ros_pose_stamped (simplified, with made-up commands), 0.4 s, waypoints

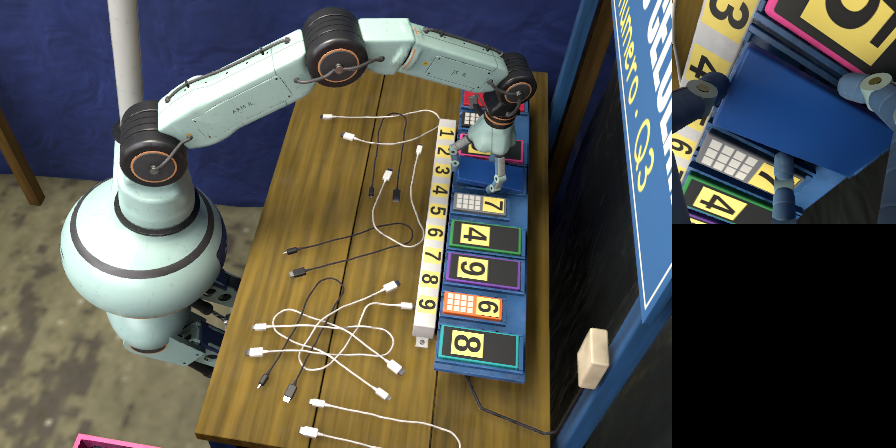R 607 6 95, -9 3 -100, 95 -31 -9, 84, tips 0 -51 146, 44 26 147, -42 24 147. Base. Camera 164 -978 1232, 8 61 -78, 99 -15 -1
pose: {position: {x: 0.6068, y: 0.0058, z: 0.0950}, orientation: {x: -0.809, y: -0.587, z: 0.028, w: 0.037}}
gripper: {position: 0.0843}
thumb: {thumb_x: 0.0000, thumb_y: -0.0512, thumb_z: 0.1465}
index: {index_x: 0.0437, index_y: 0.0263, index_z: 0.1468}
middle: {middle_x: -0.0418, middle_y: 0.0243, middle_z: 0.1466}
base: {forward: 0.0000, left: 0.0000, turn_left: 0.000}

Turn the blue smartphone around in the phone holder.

pose: {position: {x: 0.6098, y: 0.0056, z: 0.0984}, orientation: {x: -0.806, y: -0.584, z: 0.058, w: 0.078}}
gripper: {position: 0.0640}
thumb: {thumb_x: 0.0000, thumb_y: -0.0425, thumb_z: 0.1458}
index: {index_x: 0.0333, index_y: 0.0192, index_z: 0.1455}
middle: {middle_x: -0.0327, middle_y: 0.0189, middle_z: 0.1451}
